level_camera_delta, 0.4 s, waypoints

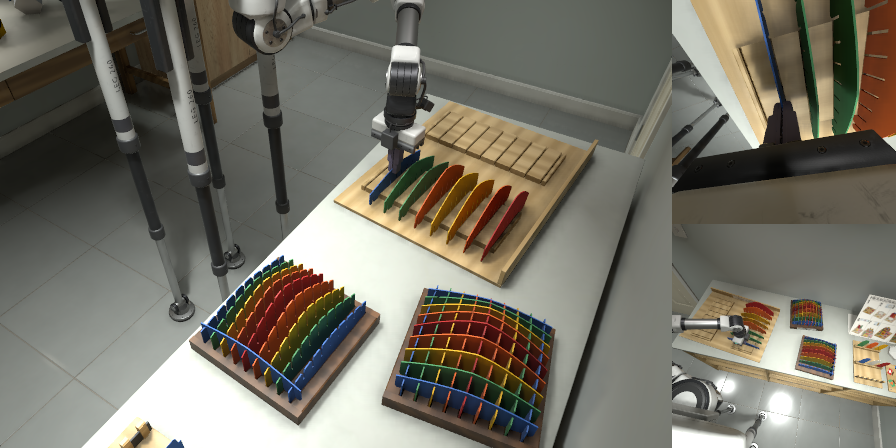R 140 744 969, 0 100 1, 79 0 -61, 1. Base. Camera 1631, 0 69 72, 100 -1 0

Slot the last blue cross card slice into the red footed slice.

R494438486500501500499 B500500500
